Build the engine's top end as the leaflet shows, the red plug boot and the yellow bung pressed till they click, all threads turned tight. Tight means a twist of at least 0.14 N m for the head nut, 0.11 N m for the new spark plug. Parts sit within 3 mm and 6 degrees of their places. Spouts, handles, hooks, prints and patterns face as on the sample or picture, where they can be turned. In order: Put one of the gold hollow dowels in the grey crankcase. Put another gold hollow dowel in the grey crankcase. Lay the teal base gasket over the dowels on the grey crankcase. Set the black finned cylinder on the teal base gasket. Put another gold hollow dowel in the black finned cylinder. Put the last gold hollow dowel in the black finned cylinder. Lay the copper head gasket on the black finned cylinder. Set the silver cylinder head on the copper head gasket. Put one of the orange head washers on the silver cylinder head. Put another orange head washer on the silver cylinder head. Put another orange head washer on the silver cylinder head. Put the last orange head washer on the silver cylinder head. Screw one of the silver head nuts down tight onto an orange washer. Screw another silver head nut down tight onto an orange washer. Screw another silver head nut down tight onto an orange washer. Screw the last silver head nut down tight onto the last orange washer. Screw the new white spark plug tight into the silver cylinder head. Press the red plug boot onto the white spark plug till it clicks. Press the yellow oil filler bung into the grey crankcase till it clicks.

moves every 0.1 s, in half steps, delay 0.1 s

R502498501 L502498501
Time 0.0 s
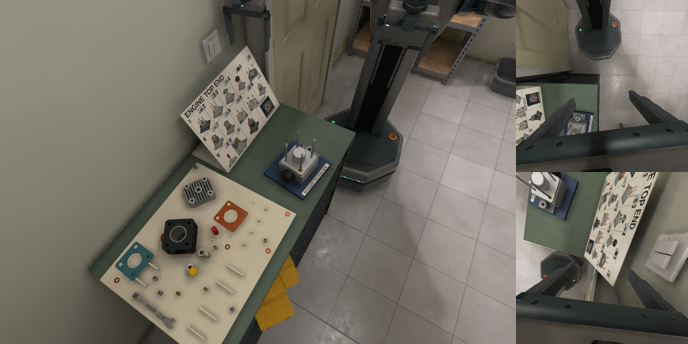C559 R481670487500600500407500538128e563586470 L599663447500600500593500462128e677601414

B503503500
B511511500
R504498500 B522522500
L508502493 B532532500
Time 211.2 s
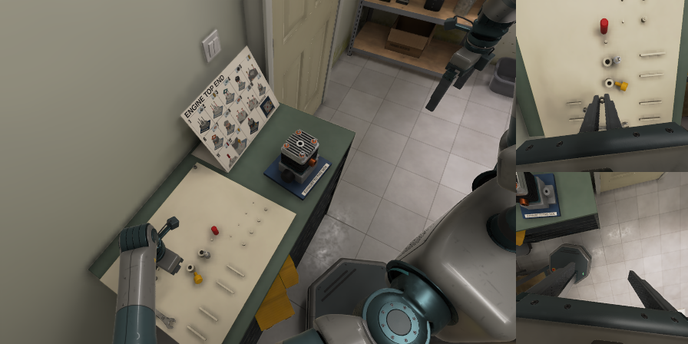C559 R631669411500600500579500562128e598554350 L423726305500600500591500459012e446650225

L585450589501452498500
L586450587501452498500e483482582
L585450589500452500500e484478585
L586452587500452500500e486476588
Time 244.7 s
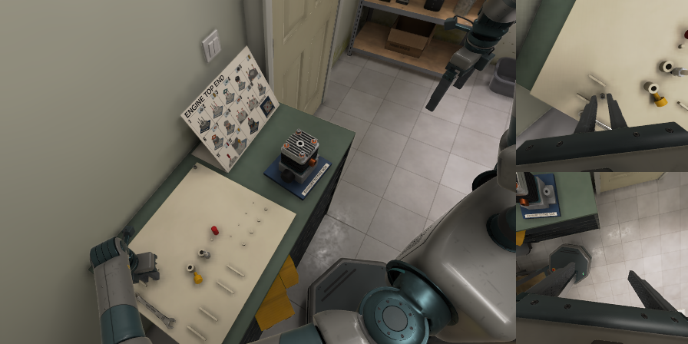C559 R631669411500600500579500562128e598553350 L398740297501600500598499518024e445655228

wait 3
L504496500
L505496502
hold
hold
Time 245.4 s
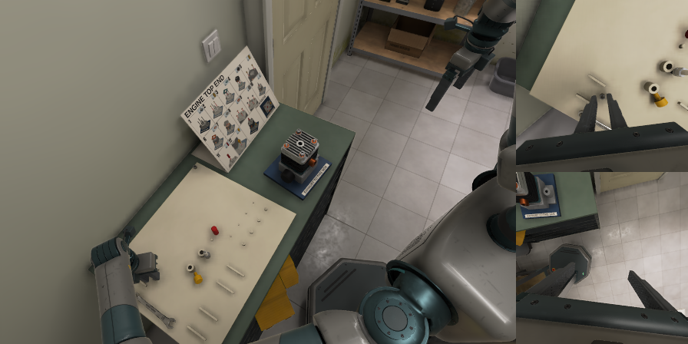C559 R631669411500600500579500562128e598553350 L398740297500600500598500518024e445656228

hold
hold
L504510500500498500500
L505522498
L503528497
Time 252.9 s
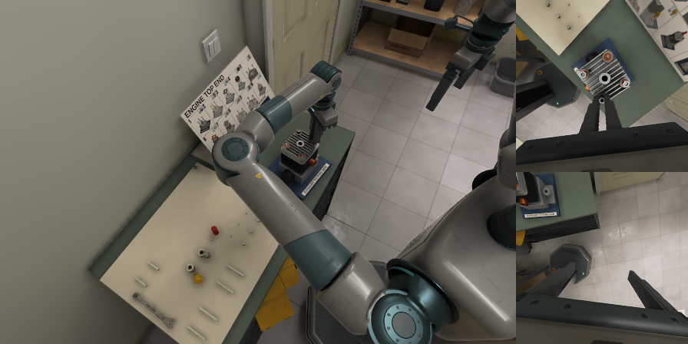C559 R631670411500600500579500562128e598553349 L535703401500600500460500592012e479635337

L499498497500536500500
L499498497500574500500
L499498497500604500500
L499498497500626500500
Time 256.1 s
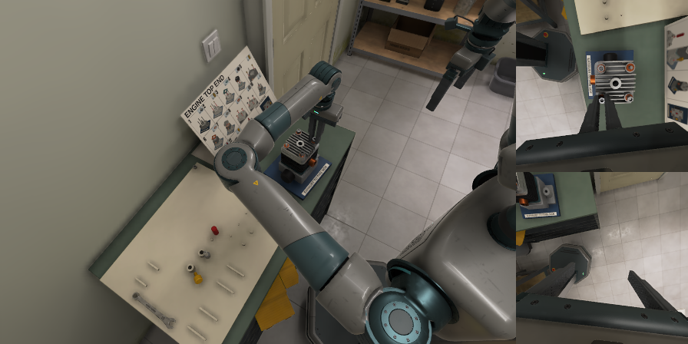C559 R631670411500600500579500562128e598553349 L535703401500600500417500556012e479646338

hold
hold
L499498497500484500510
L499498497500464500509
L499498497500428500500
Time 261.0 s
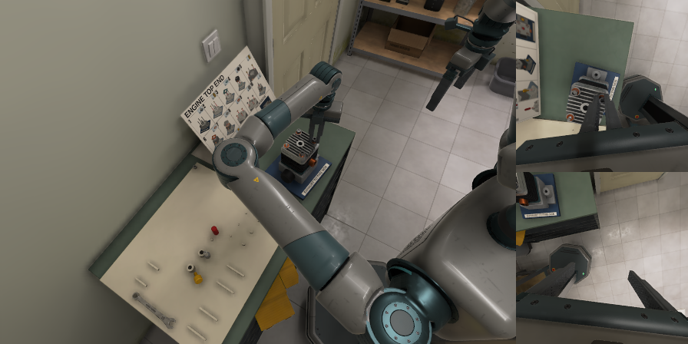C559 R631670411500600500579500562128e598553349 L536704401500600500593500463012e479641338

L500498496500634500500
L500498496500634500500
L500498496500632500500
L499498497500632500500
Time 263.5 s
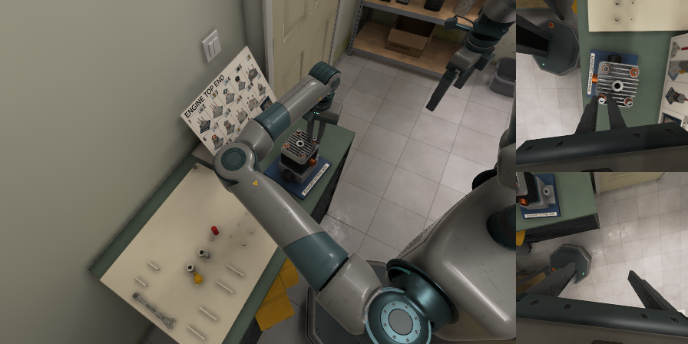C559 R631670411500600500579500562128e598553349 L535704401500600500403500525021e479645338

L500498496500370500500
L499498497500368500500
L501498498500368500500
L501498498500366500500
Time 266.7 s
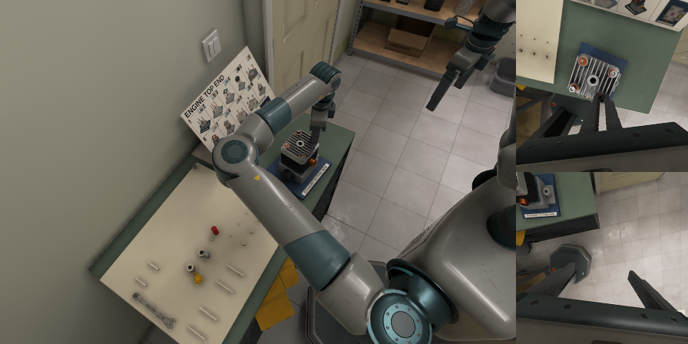C559 R631670411500600500579500562128e598554349 L535704401500600500527500596012e479638337

L500498496500624500500
L500498496500632500500
L500498496500632500500
L500498496500634500500
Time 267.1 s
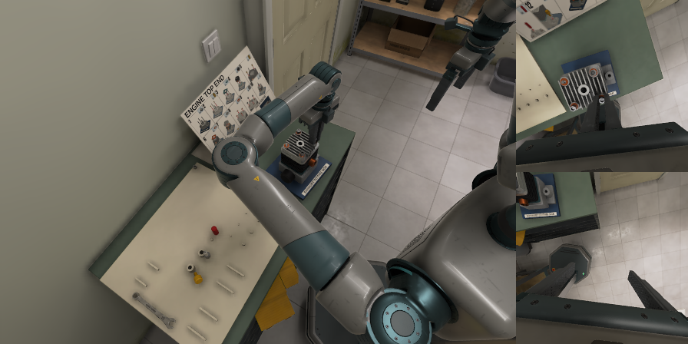C559 R631670411500600500579500562128e598554349 L535704401500600500586500550012e479640338

L500498496500632500500
L500498496500634500500
L500498496500632500500
L500498496500632500500
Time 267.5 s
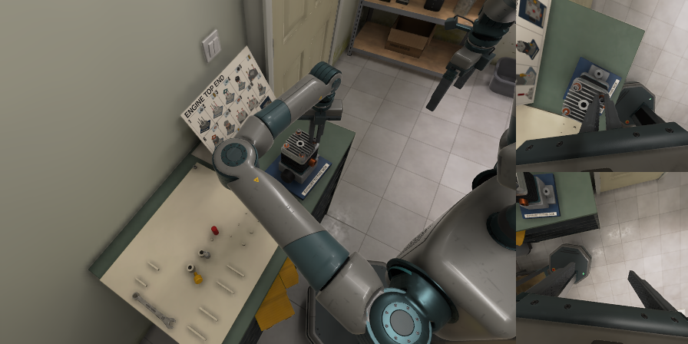C559 R631670411500600500579500562128e598554349 L535704401500600500598500482012e479641338

L500498496500632500500
L500498496500634500500
L500498496500634500500
L499498497500634500500
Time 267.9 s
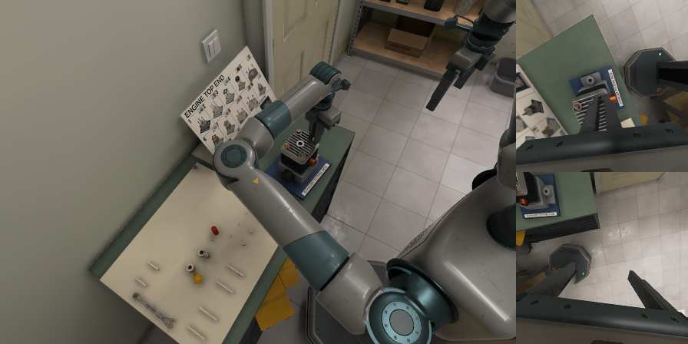C559 R631670411500600500579500562128e598554349 L536704401500600500546500411012e479643338

L499498497500632500500
L499498497500632500500
L499498497500632500500
L499498497500634500500
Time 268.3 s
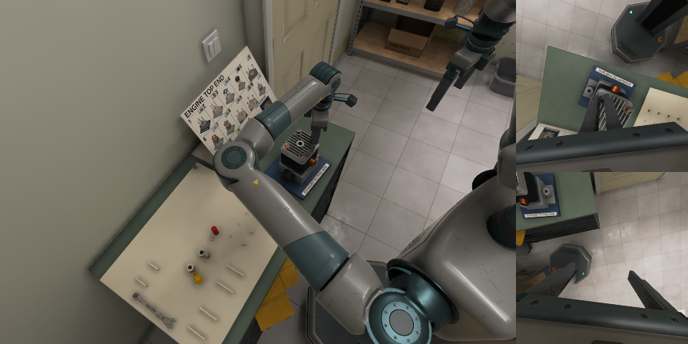C559 R631670411500600500579500562128e598554349 L536704401500600500469500405012e479644338

L499498497500634500500
L499498497500632500500
L499498497500632500500
L499498497500632500500
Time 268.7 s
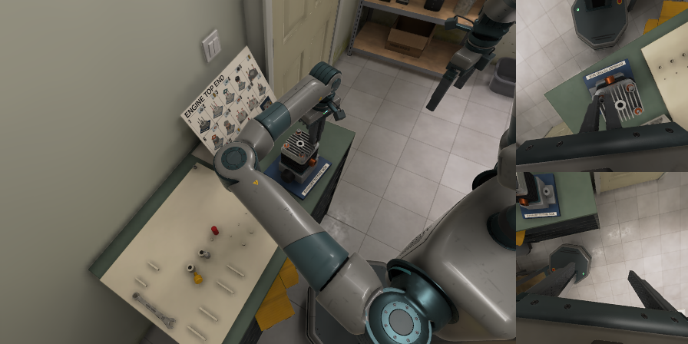C559 R631670411500600500579500562128e598554349 L536704401500600500414500448012e479645338

L499498497500634500500
L499498497500630500500
L499498497500618500500
L499498497500598500500
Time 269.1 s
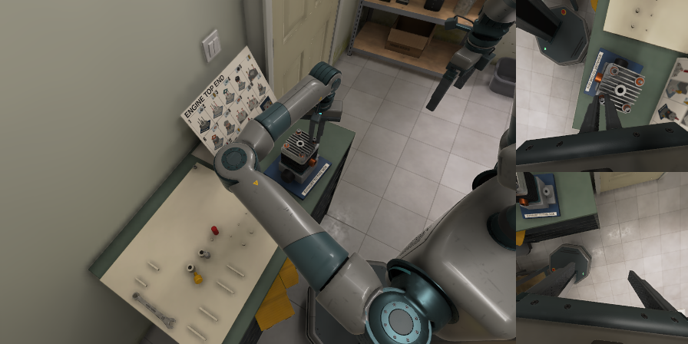C559 R631670411500600500579500562128e598554349 L535704401500600500403500525012e479645338

L499498497500562500500
hold
L499498497500508500500
hold
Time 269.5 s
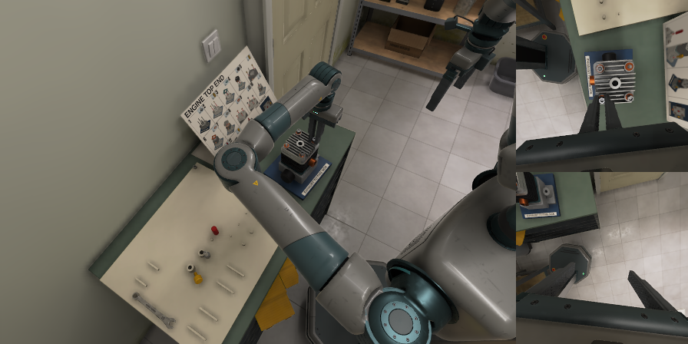C559 R631670411500600500579500562128e598554349 L535704401500600500418500557012e479646338

hold
L499498497500484500510
L499498497500466500509
L501498498500432500500
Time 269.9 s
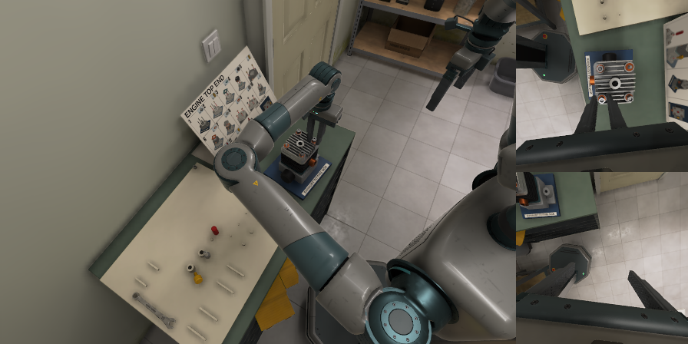C559 R631670411500600500579500562128e598554349 L535704401500600500416500554022e479646338

L502498496500404500500
L502498496502384501500
L502498496502376501500
L501498498500374500500
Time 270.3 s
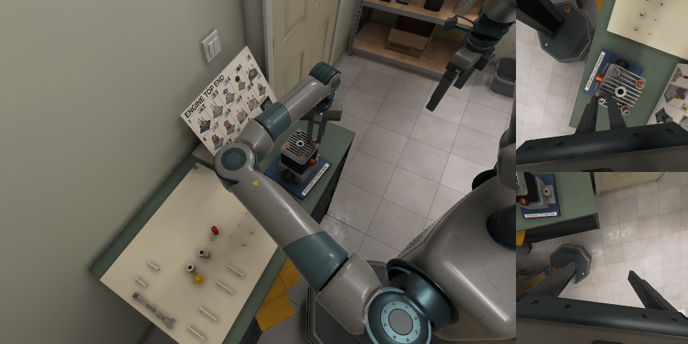C559 R631670411500600500579500562128e598554349 L535704401500600500400500490021e479645338

L501498498500374500500
L501498498500374500500e502490501
L501498498500374500500
L502498496501374498500
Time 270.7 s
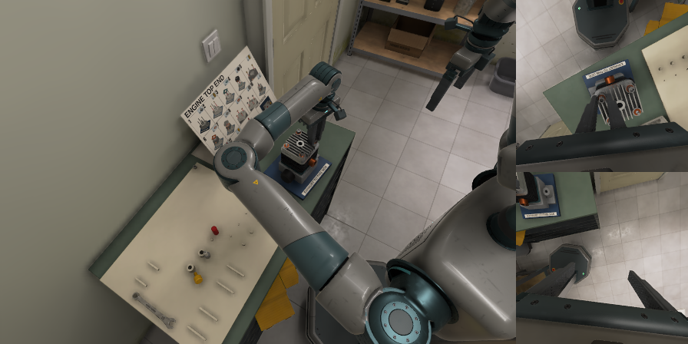C559 R631670411500600500579500562128e598554349 L535704401500600500435500424021e479644338

L500498496500374500500
L499498497500376500500
L501498498500376500500
L501498498502376501500
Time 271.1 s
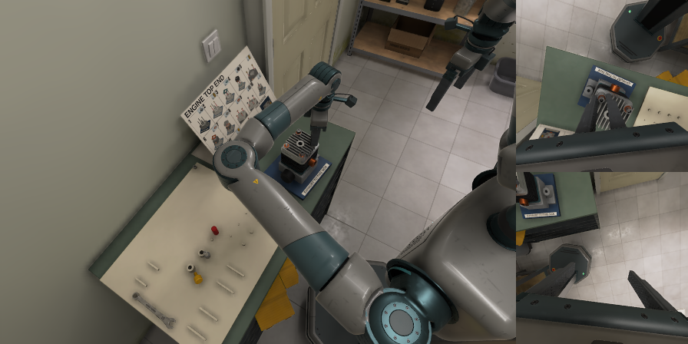C559 R631670411500600500579500562128e598554349 L535704401500600499505499400021e479643338

L501498498502374501500
L501498498500374500500
L501498498500374500500
L502498496500374500500
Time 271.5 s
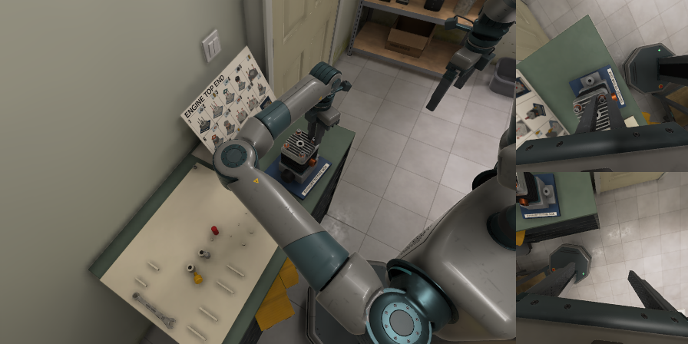C559 R631670411500600500579500562128e598554349 L535704401500600500573500432021e479642338

L502498496500374500500
L500498496500374500500
L499498497500378500500
L499498497502390501500
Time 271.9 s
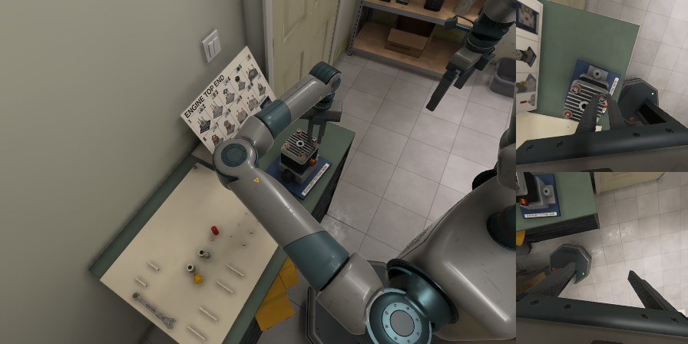C559 R631670411500600500579500562128e598554349 L535704401500600500600500491021e479641338

L501498498502408501500
L501498498500442500500
L501498498500472500500
hold
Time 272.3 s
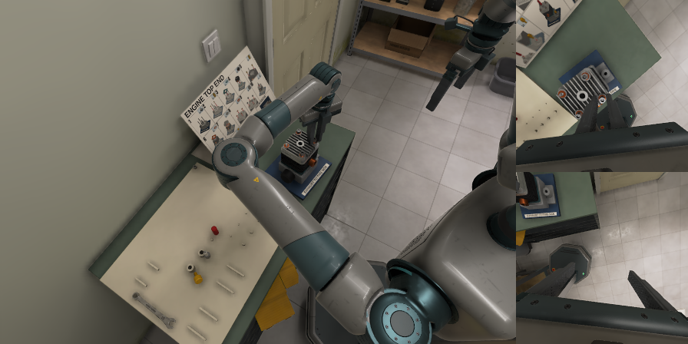C559 R631670411500600500579500562128e598554349 L535704401500600500591500541021e479640338

hold
hold
L501498498500500500479
hold
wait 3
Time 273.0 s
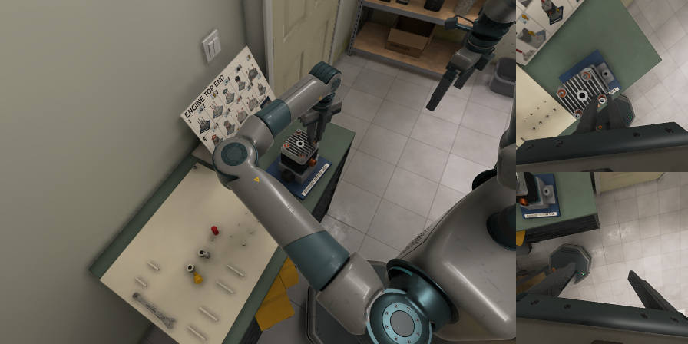C559 R631670411500600500579500562128e598554349 L535704401500600500591500542021e479640338

hold
L500498496
hold
L500498496500502500500
L500498496500516500500
L500498496500536500500
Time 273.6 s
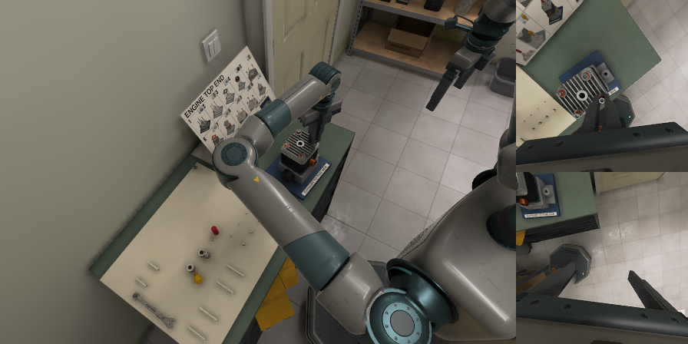C559 R631670411500600500579500562128e598554349 L535704401500600500591500542012e479640338

L500498496500572500500
L500498496500602500500
L500498496500624500500
L500498496500632500500
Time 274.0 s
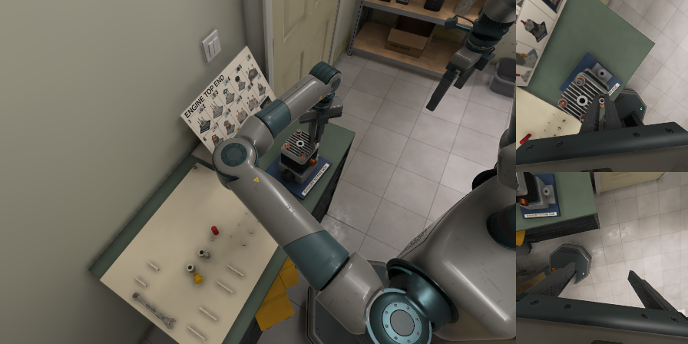C559 R631670411500600500579500562128e598553349 L535704401500600500600500498012e479641338

L500498496500632500500
L500498496500632500500
L500498496500632500500
L500498496500632500500
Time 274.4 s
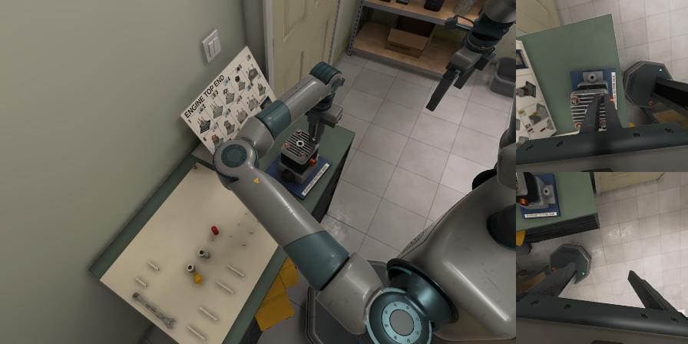C559 R631670411500600500579500562128e598553349 L536704401500600500575500434012e479642338

L499498497500632500500
L499498497500632500500
L499498497500632500500
L499498497500632500500
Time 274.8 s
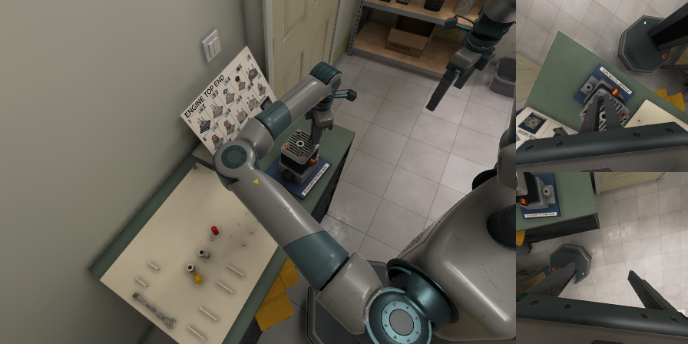C559 R631670411500600500579500562128e598553349 L536704401500600500495500400012e479644338

L499498497500632500500
L499498497500630500500
L499498497500618500500
L499498497500598500500
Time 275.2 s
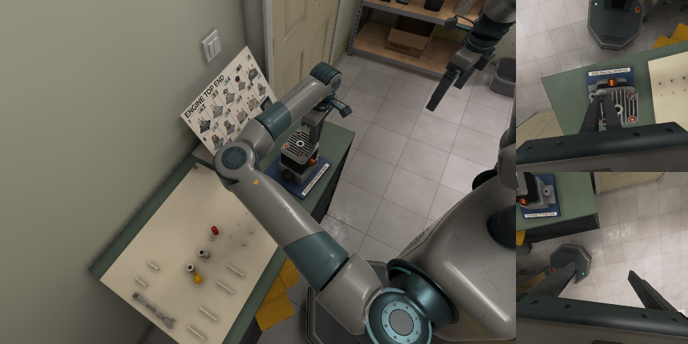C559 R631670411500600500579500562128e598554349 L536704401500600500432500427012e479645338

L499498497500564500500
hold
hold
hold
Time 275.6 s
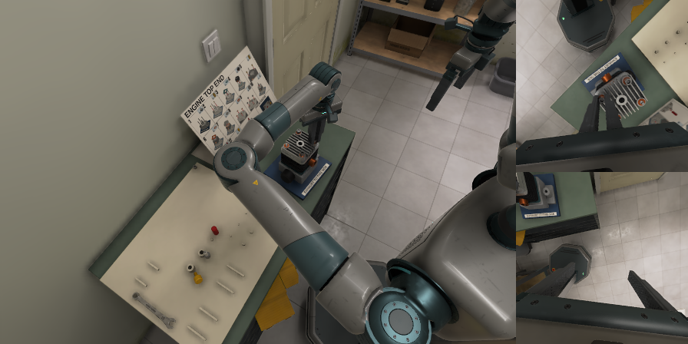C559 R631670411500600500579500562128e598554349 L535704401500600500407500464013e479645338

L500498496500502500500
L500498496500502500511
hold
hold
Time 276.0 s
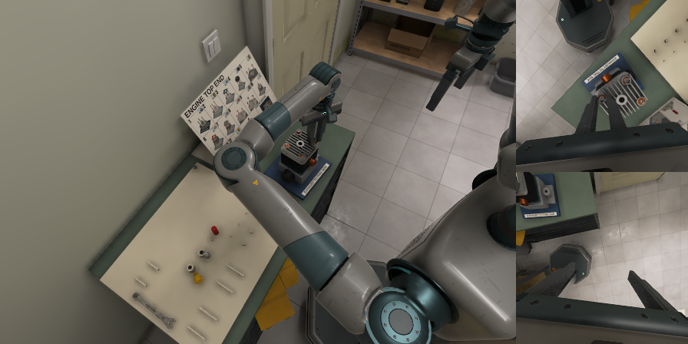C559 R631670411500600500579500562128e598553349 L535704401500600500407500464024e479645338

hold
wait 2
L501480498
L499464497
L489450495503492499500
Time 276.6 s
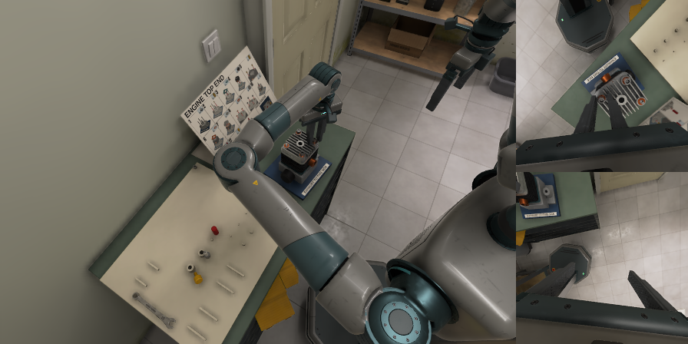C559 R631670411500600500579500562128e598554349 L535704401500600500406500465024e479645338

L476450494504484500500
L456460491507470499500
L443476490509462500500
L432492489510456498500
